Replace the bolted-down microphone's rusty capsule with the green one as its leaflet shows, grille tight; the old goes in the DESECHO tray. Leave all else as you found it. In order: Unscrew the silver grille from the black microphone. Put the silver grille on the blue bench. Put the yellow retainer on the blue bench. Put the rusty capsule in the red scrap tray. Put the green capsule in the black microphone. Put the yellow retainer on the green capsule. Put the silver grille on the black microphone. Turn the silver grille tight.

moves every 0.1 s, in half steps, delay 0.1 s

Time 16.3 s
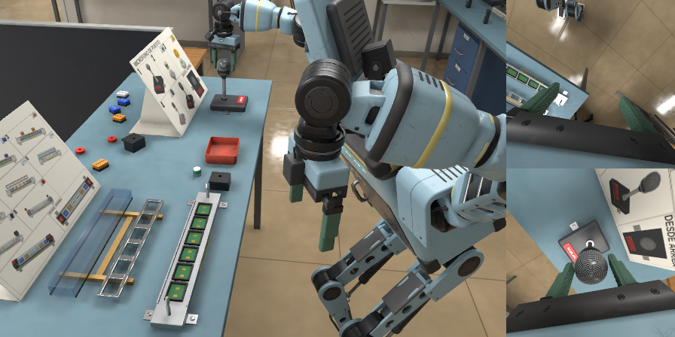C533 R474650654500600500416500554062e546601627 L524610385500600500530500404110e597578375

R500500500499608501500
R500500500499608501500
R499502499499610501500
R499500499499610501500
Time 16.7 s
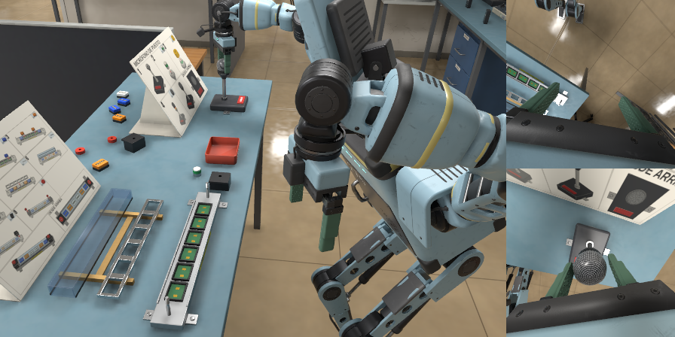C533 R474650654500600500481500598062e545596624 L524610385500600500530500404110e597578375

R499500499499610501500
R500500500499608501500
R500500500499608501500
R500500500499608501500
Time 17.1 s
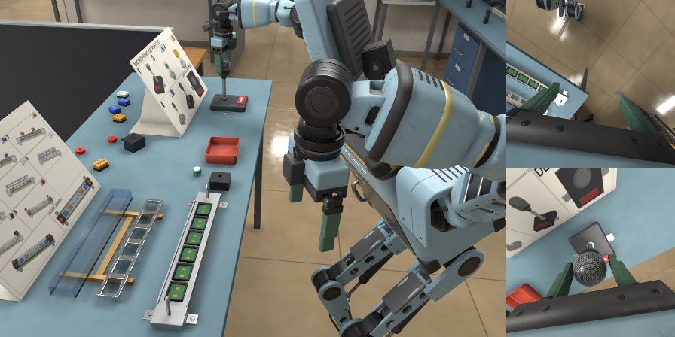C533 R474651654500600500558500582062e544592620 L524610385500600500530500404110e597578375

R500500500499608501500
R499500499499608501500
R499500499499608501500
R500502500497608500500
